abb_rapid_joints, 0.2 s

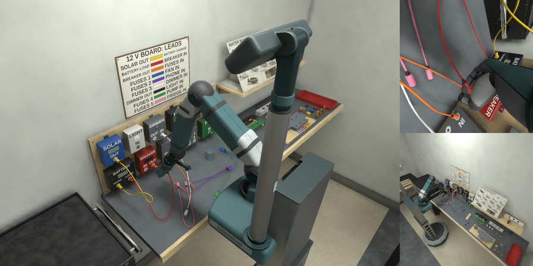R joints -6 45 119 -18 -83, 577 19 938, 44 -56 -70, 33 83 -45, 2, tips 18 35 106, 18 58 108, 6 45 63. Torso joints 777. Base. Camera -320 700 1951, 57 -59 -57, -72 -69 0
MoveAbsJ [-5.6,45.2,118.6,-17.7,-83.5], vmax, fine, tool0;
g_MoveTo 1.8;
Set_thumb [18.4,34.7,106.1];
Set_index [18.3,57.7,107.6];
Set_middle [6.5,45.4,62.9];
Set_torso [777.4];
Set_base [0.0,0.0,0.0];

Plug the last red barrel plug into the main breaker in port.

MoveAbsJ [-8.9,53.1,101.8,-0.6,-98.2], vmax, fine, tool0;
g_MoveTo 0.0;
Set_thumb [20.1,49.2,97.2];
Set_index [21.3,43.2,98.4];
Set_middle [6.5,45.5,62.9];
